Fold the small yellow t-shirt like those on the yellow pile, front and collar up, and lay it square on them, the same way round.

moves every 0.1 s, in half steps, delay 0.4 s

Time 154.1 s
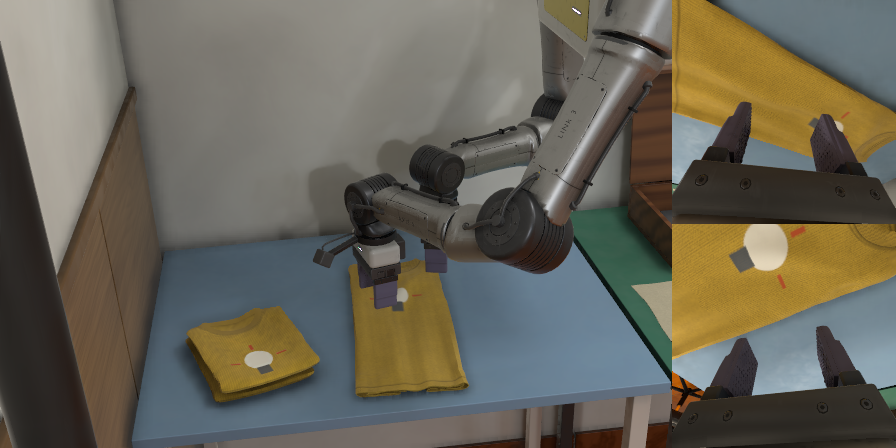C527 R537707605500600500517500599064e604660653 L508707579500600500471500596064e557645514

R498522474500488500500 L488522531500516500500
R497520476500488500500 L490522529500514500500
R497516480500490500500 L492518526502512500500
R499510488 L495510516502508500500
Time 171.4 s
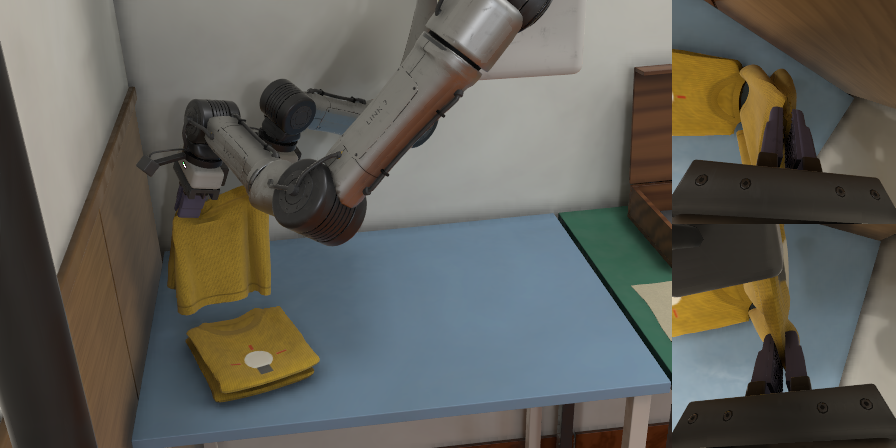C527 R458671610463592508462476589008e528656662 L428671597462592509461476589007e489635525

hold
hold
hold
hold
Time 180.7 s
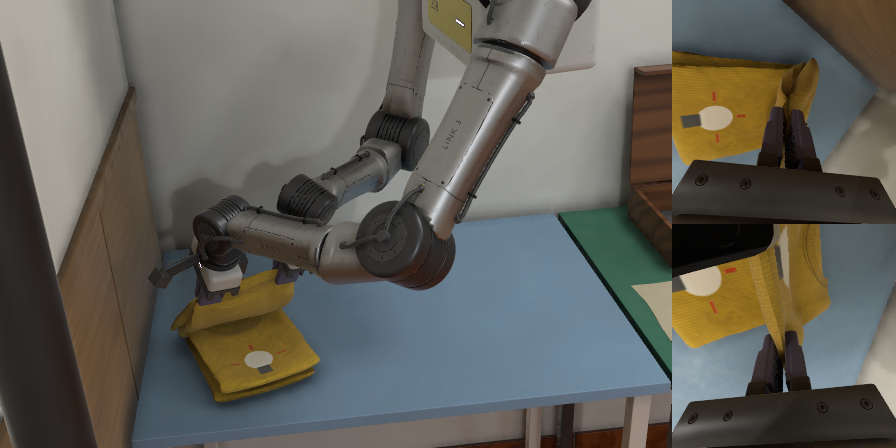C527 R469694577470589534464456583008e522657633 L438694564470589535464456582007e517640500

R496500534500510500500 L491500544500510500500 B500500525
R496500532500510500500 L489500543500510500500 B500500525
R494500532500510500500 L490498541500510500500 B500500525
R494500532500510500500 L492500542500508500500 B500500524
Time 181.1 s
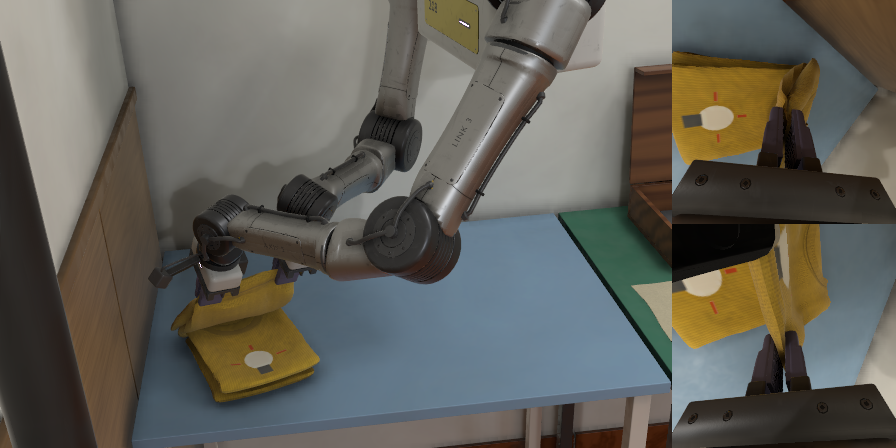C527 R469694577470589534464456582008e519658635 L438694564470589534464456582007e519640503

R496500530502508500500 L492500540500508500500 B500500524
R496500530502508500500 L492500540500508500500 B500500523
R494500528500508500500 L490498537502510500500 B500500522
R494500526500508500500 L492498536502508500500 B500500521
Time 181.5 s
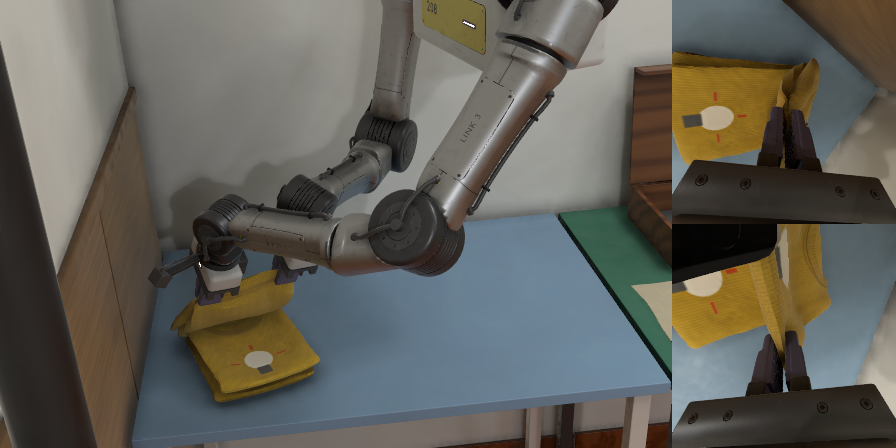C527 R469694577470589534464457583008e517659635 L438694564470589534464456582007e521639506

R496500526500508500500 L494500534500508500500 B500500520
R499500524500508500500 L494500532500506500500 B500500518
R497500522500506500500 L492500530500506500500 B500500517
R497500520500506500500 L492500526500506500500 B500500515
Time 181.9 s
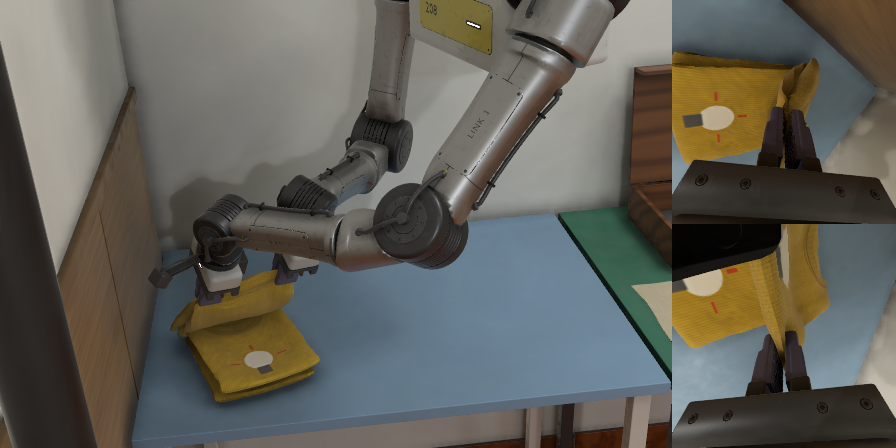C527 R469694577470589534464456582008e515659636 L438694563470589535464456582007e523638509

R497500518500506500500 L495500524500506500500 B500500514
R497500516 L495500522500504500500 B500500513
R497500514502504500500 L495500520500504502500 B500500511
R497500514502504500500 L495500516500504502500 B500500510
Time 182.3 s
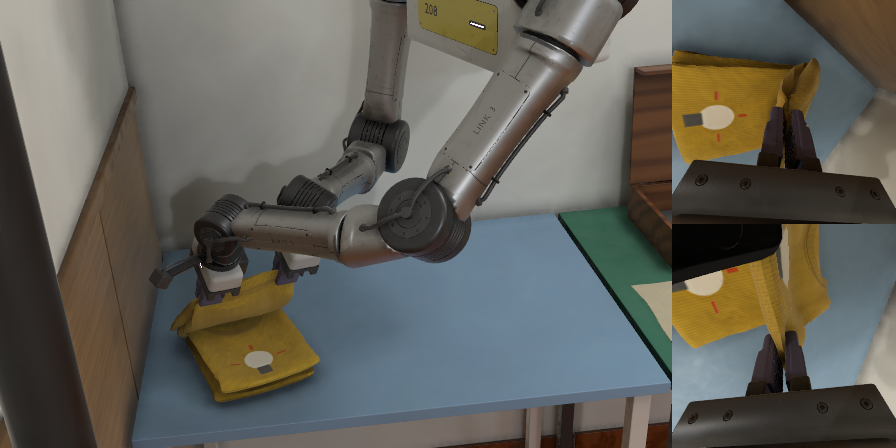C527 R469694577470589534463456582008e513659637 L438694563470589534463456582007e524637511

R499500510500504500500 L497500512 B500500508
R500500508 L499498510500502500500 B500500506
L500498508 B500500504
L498500504
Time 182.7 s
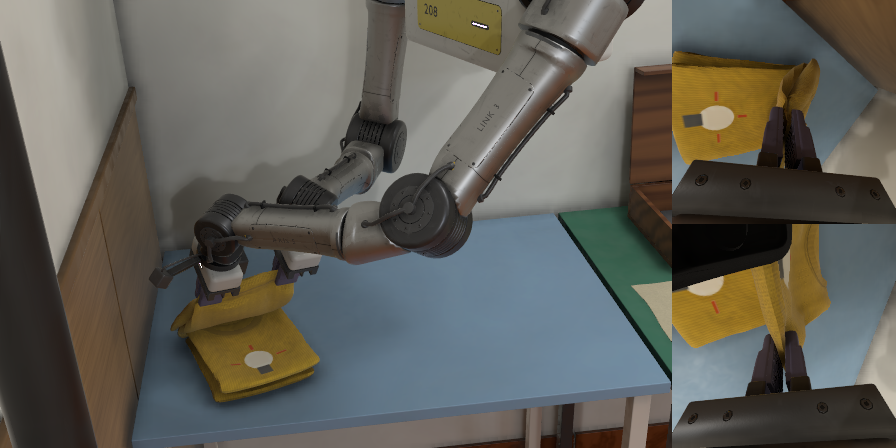C527 R469694577470589534464456582008e512659637 L438694563469589534464456582007e525637513

R500498500
L500500500
hold
hold
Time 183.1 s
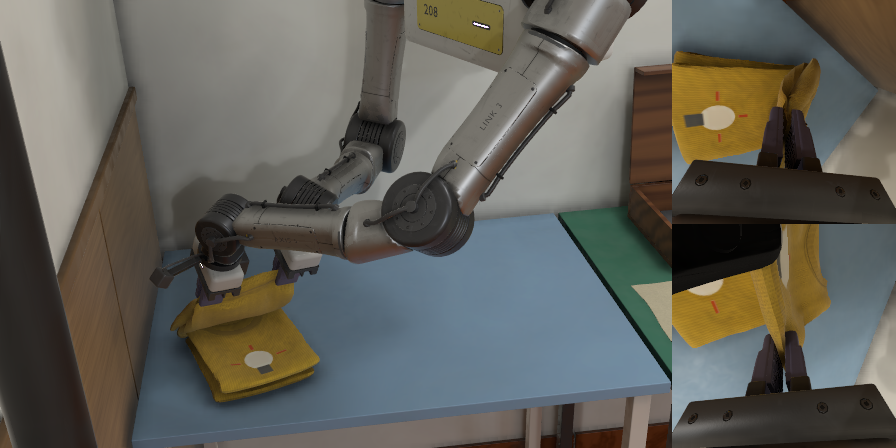C527 R469694577470589534463456582008e512659637 L439694563469589534463456582007e526637514

L500500500
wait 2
R502504496502502500500 L502504496502502498500
R502508492 L502508492
R505512486502502498500 L503512486504502498500
R505512486502502498500 L505514486504502498500
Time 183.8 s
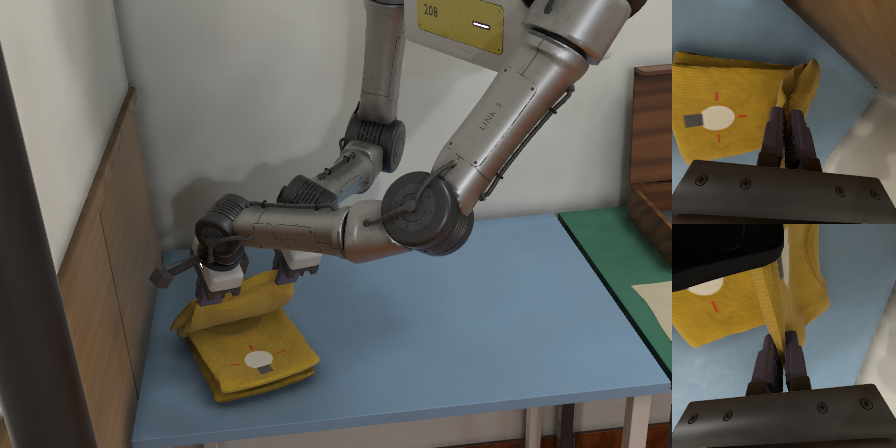C527 R469694577470589534463456582008e512659637 L438694563469589534463456582007e525636514

R505514486504502498500 L505514486
R505516484504502498500 L505514484502502498500
R505518482504502496500 L505516482504502496500
R505516482504502496500 L505518480
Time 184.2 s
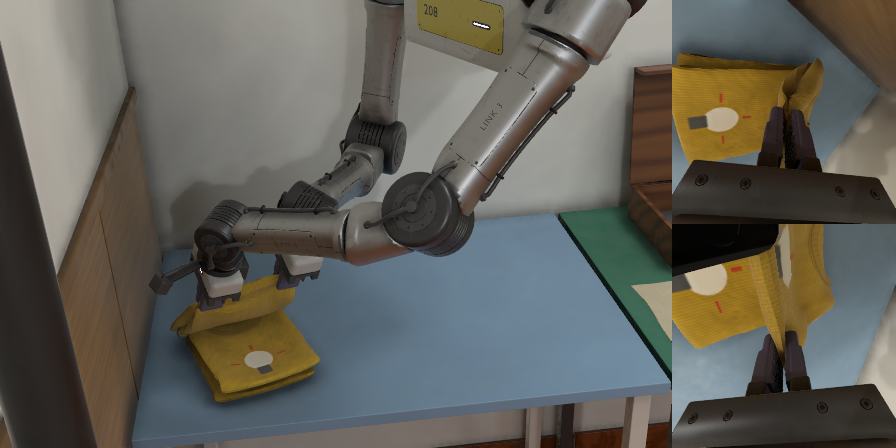C527 R470696575471589535464456582008e512659635 L439696561471589536464455582007e526636514

R505516482 L505518480504502498500
R507518480504502498500 L507520480504502498500
R507520480504502498500 L507520480504502498500
R507520478504502498500 L507520478504502498500
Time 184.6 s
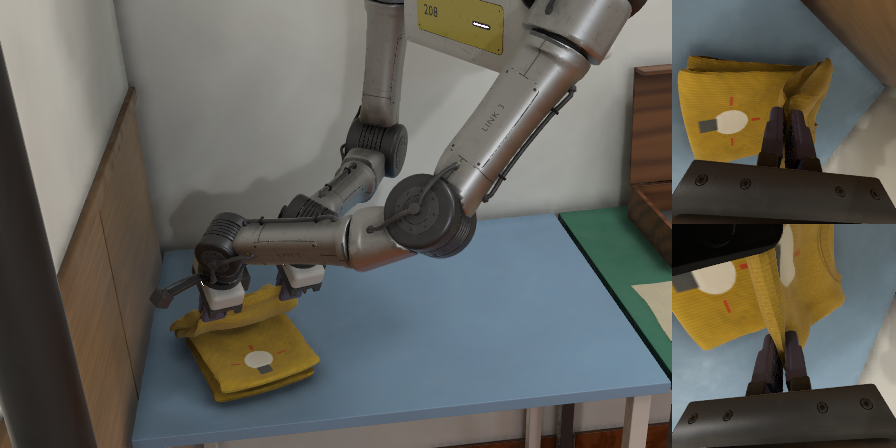C527 R471699572473588538464454581008e512659631 L440699558473588538464454581007e526637513

R505522480504502498500 L507520478504502498500
R507520478504502498500 L507520478504502498500
R507520478504502498500 L507520480504502498500
R509518481504500498500 L507518480506500498500
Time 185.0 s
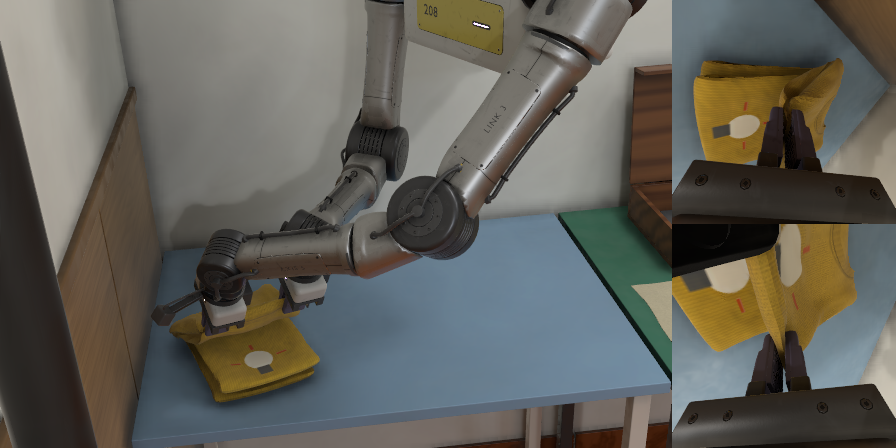C527 R472703568475588541465452581008e513659626 L441703554475588541465452581007e527637512

R507518480504500498500 L507518482504500498500
R507518480 L507518480504502498500
R507518482502502498500 L507518482
R507516484504502498500 L507516482504502498500
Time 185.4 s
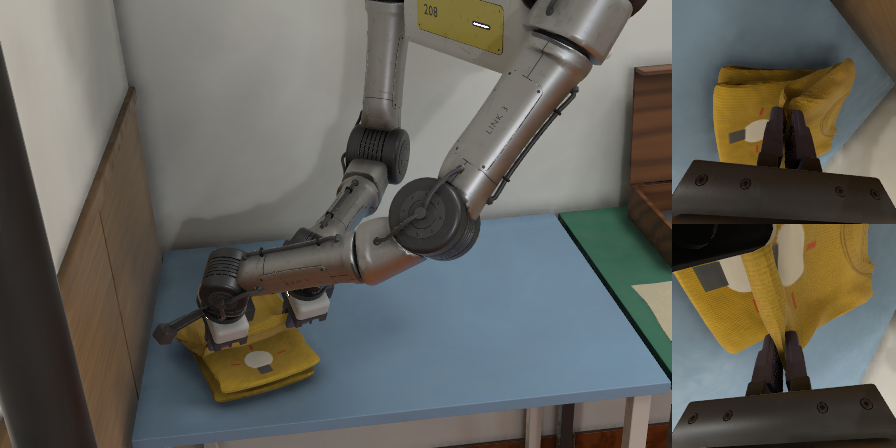C527 R473707563477587544465450580008e513658620 L443707550477587544465451580007e528637512

R505514484 L507516486
R505512484502500500500 L505514486502500500500
R505512488502500500500 L505512488502500500500
R505512490502502500500 L505510488
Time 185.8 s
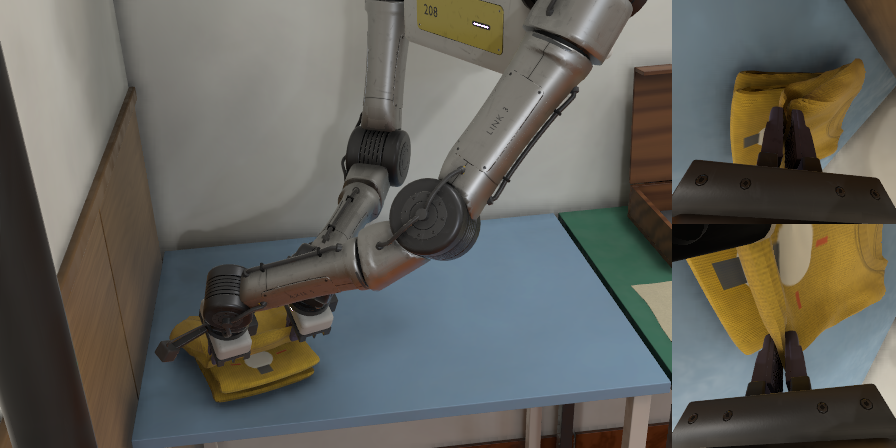C527 R475711560478586546465449579008e513657614 L444711546478586546466449579007e528638512

L502506492502500500500
R500502498
hold
hold
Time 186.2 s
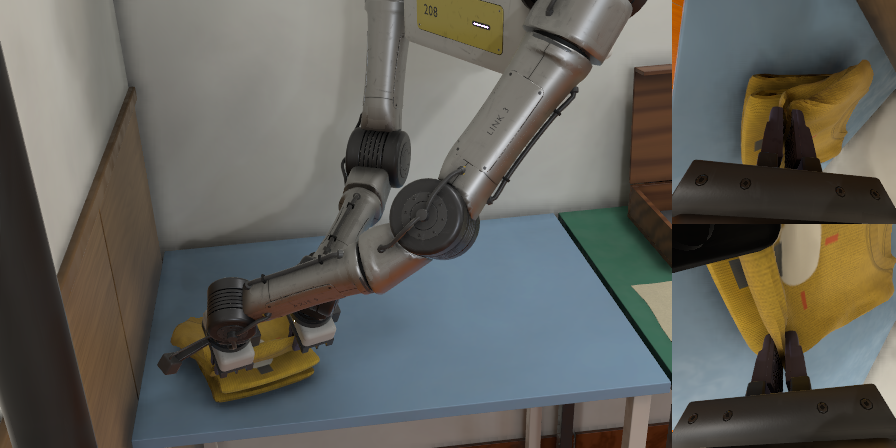C527 R476714557478585548466447578008e513655610 L445714543478585548466448578007e528638512

hold
hold
R502498498502500500500 L502498500500502500500
R502498498502502500500 L502498500500504500500
R504496496500504500500 L502496500500504500500
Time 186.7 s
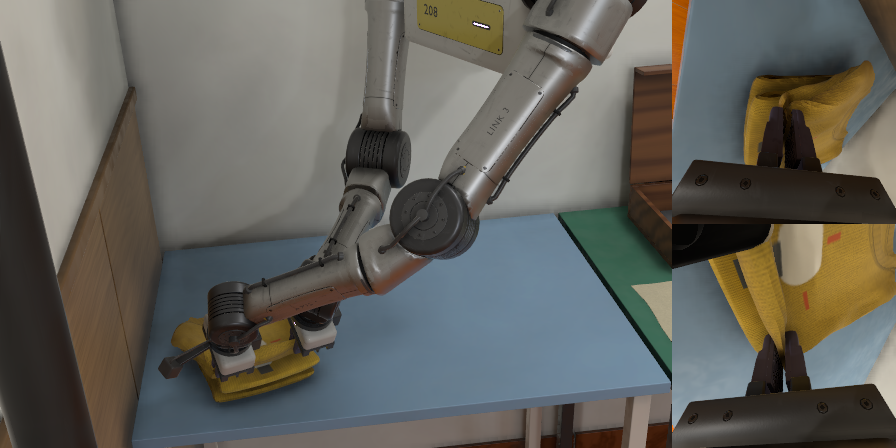C527 R476714556479585548466447578008e513655609 L445714543478585548466447578007e528638512

R504496498500504500500 L502496502500504500500
R506498496500504500500 L504498504500504500500
R506500496500504500500 L504500502502504500500
R506500494500506500500e494498496 L504500500502504500500
R504500496e488498497 L502502500500506500500
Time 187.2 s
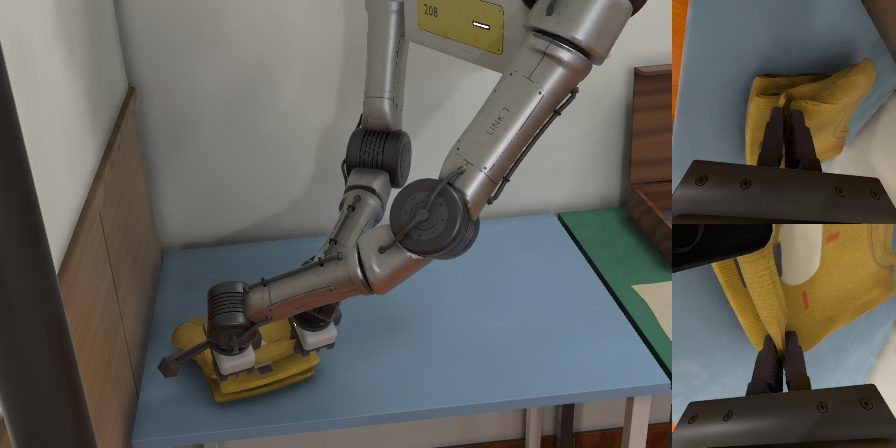C527 R476714556479585549467447578008e513655608 L446714543479585549467447578007e528638512

R502502496500504500500e486496497
Re490496497 L500502500
R502502498 L502502498500502500500e496494496
Le496496494
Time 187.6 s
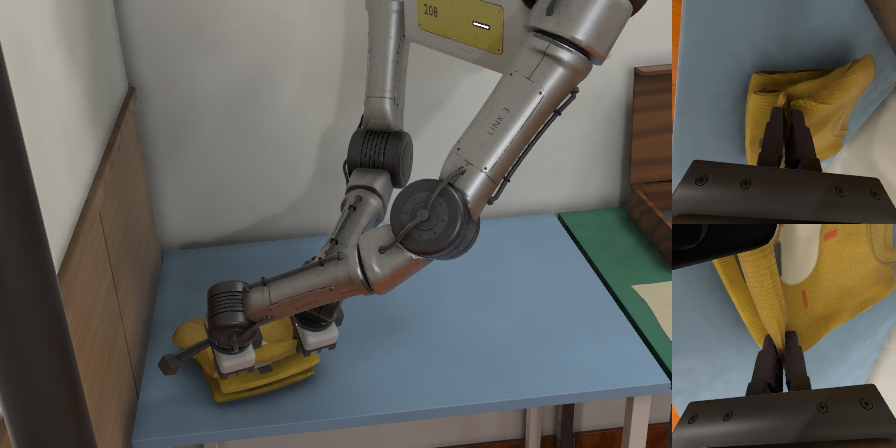C527 R478714555481585549470447579008e513655607 L446714543481585550470447579007e528638512

hold
hold
hold
hold
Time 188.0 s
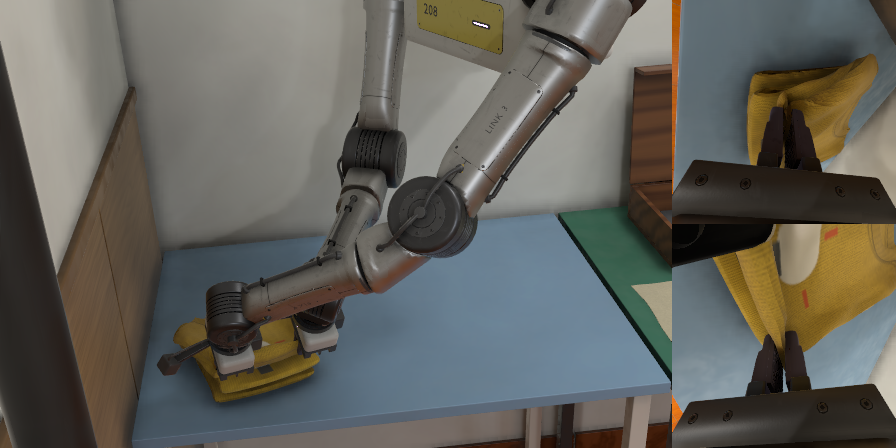C527 R478714555482585550471447580008e511654607 L446714543482585550472447580007e527637512

hold
hold
hold
hold
R500500500500500500524 L500500500500500500525
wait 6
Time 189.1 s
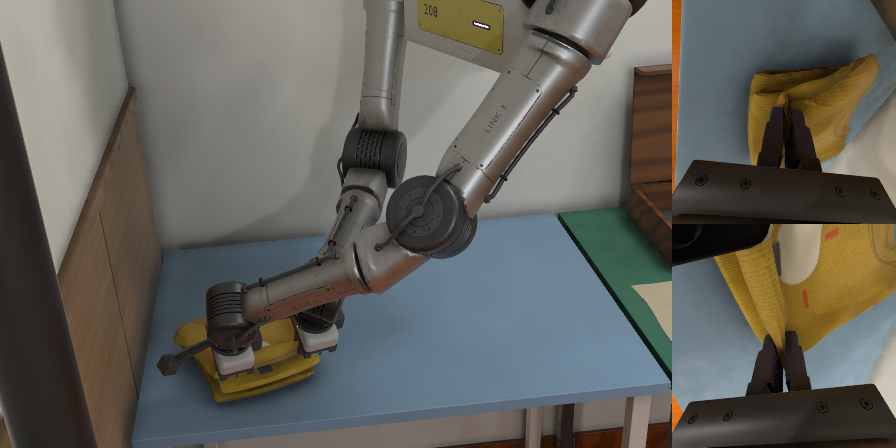C527 R478714554482585550471447580008e511654607 L446714543482585550472447580007e527637512

hold
hold
hold
hold
